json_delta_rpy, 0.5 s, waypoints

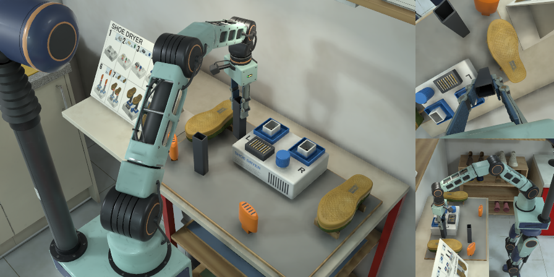R 604 205 172, 1 1 -100, 23 97 1, 38. Base. Camera -342 -641 1187, 51 54 -67, 71 -71 -3

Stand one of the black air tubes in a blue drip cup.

{"arm": {"position": {"x": 15.1, "y": -27.8, "z": 83.3}, "rotation": {"roll": -0.2, "pitch": 0.2, "yaw": -23.3}, "grip": 0.23}}
